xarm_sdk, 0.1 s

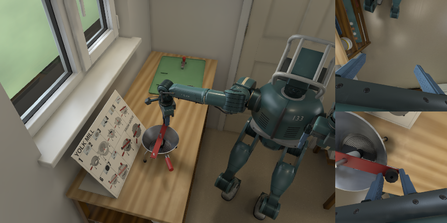R 348 -475 148, -1 -1 -100, -63 -77 1, 36. L 386 157 401, 0 0 -100, 0 100 0, 110. Base. Camera 1069 30 1054, -60 -41 -69, -57 82 0
right.set_servo_cartesian([347.6, -474.5, 147.9, 179.4, 0.2, -39.2])
right.set_gripper_position(276)
left.set_servo_cartesian([385.8, 157.1, 400.8, -180.0, 0.1, -180.0])
left.set_gripper_position(850)
base.move(0.0, 0.0, 0.0)

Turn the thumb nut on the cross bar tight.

right.set_servo_cartesian([347.6, -474.5, 148.9, 179.4, 0.2, -10.2])
left.set_servo_cartesian([385.9, 157.0, 400.7, -180.0, 0.1, -180.0])
